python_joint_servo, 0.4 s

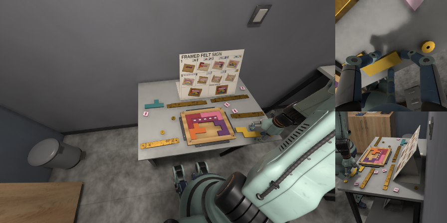R joints 57 29 117 18 29 82, 209 -366 17, 1 0 -100, -90 -44 0, 51, tips 0 -33 147, 29 17 147, -30 17 147. Torso joints 203. Base. Camera 45 201 656, 52 -7 -85, -14 -99 0
arm.servo_j([0.989, 0.499, 2.046, 0.319, 0.513, 1.425])
arm.gripper.move(0.051)
arm.move_thumb(0.000, -0.033, 0.147)
arm.move_index(0.029, 0.017, 0.147)
arm.move_middle(-0.030, 0.017, 0.147)
torso.move(0.203)
base.move(0.000, 0.000, 0.000)

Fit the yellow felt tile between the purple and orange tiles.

arm.servo_j([0.989, 0.500, 2.047, 0.321, 0.509, 1.422])
arm.gripper.move(0.030)
arm.move_thumb(0.000, -0.020, 0.147)
arm.move_index(0.018, 0.011, 0.147)
arm.move_middle(-0.019, 0.011, 0.147)
